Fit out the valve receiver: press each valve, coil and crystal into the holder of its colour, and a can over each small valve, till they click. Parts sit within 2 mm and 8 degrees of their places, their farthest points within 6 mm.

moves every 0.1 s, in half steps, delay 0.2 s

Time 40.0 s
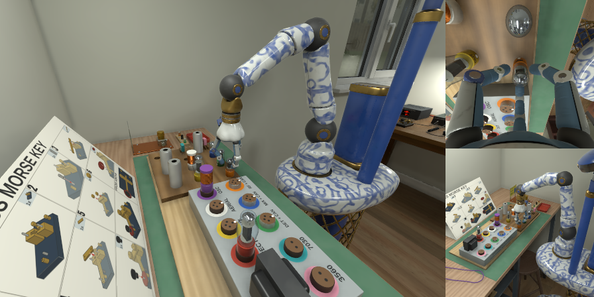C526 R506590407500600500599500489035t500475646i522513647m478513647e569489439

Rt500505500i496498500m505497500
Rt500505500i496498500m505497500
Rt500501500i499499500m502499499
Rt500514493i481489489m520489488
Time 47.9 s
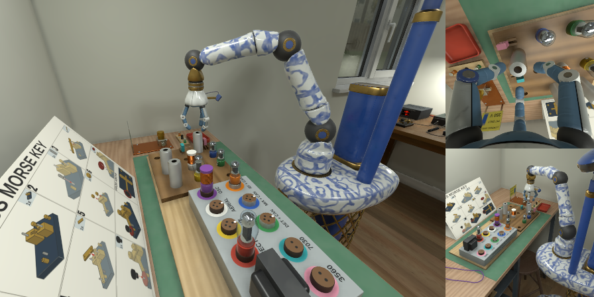C526 R472573453501600500472500404054t500465646i530518647m469518647e551498449

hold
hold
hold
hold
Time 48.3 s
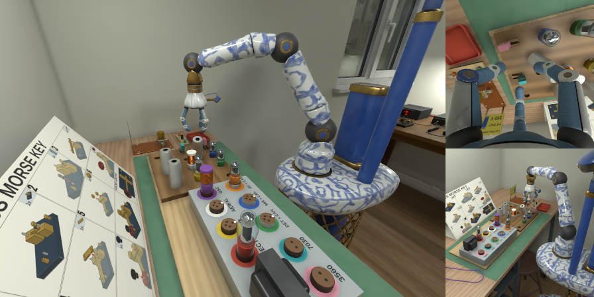C526 R471574453500600500472500404054t500465646i530518647m469518647e550498449

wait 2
R502494492
R501488482
R502488469
R502492460
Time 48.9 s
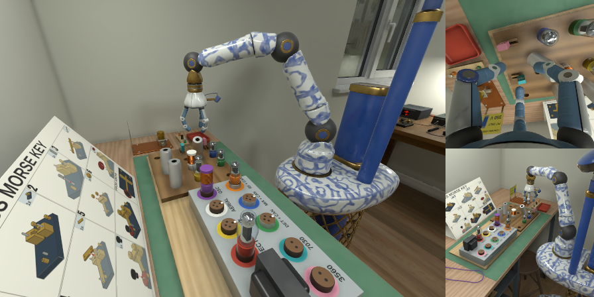C526 R471573451500600500472500404054t500465646i530518647m469518647e551498448

R501496462
R501498470
R502500485
hold
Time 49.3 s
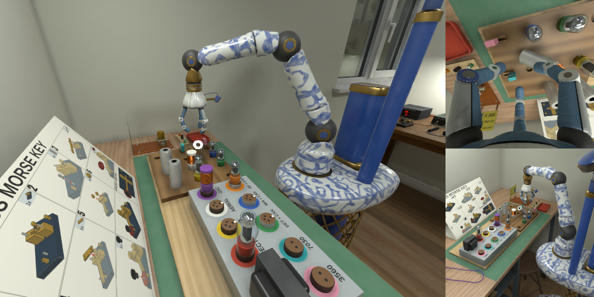C526 R472572444500600500472500404054t500465646i530518647m469518647e551497445

R500500500
hold
hold
hold
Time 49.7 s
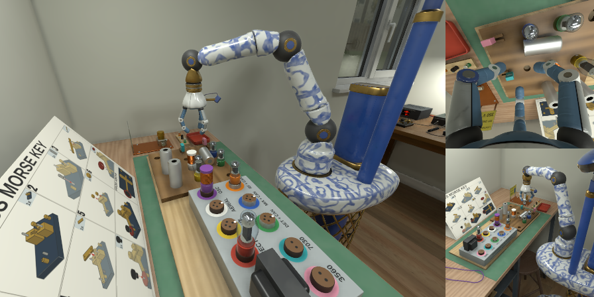C526 R472572443500600500472500404054t500465646i530518647m469518647e551497445

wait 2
R489504503502514501500
R477508508502532501500
R467514509500550500500
R466516508500564500500
R466518511501572503500
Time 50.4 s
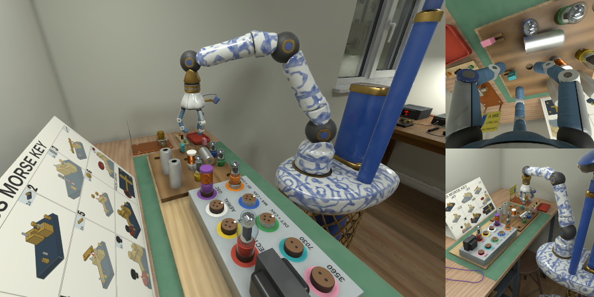C526 R469573444500600500457500410054t500465646i530518647m469518647e547500445

R469518510501574503500t500502500i498499500m503498500
R472518509502576501500t500507500i493496500m508496500
R472522509502574501500t500511500i490494500m510494500
R473526508501572503500t500504499i494496498m507496498
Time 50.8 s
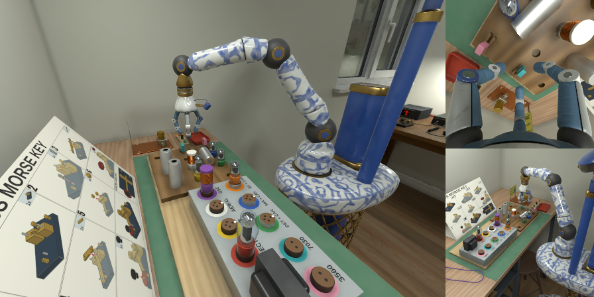C526 R461577446500600500416500445052t500466646i529517647m471517647e540505443

R475526507501566503500t500516494i479488490m522487489
R483526506500550500500t500503500i498499500m502499500
R491526504500536500500t500509497i489494495m511493495
R496514500t500494504i507504505m491505505
